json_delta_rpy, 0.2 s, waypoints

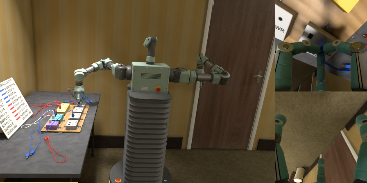R 232 -474 273, 0 0 -100, 100 0 0, 142, tips 0 -82 147, 71 41 147, -71 41 147. L 225 564 73, 0 0 -100, 43 90 0, 8, tips 0 13 131, 10 -5 130, -10 -6 131. Base. Camera -1633 252 719, 96 -10 -27, -8 -99 7

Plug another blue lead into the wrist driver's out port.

{"right": {"position": {"x": -0.3, "y": -0.6, "z": -0.2}}, "left": {"position": {"x": -0.2, "y": 0.2, "z": -1.0}, "rotation": {"roll": 0.0, "pitch": 0.0, "yaw": 0.1}, "grip": 0.20, "thumb": {"thumb_x": 0.0, "thumb_y": 8.4, "thumb_z": 1.5}, "index": {"index_x": 8.0, "index_y": -5.0, "index_z": 3.0}, "middle": {"middle_x": -10.1, "middle_y": -5.5, "middle_z": 2.5}}, "base": {"forward": 0.6, "left": 0.1, "turn_left": 0.0}}
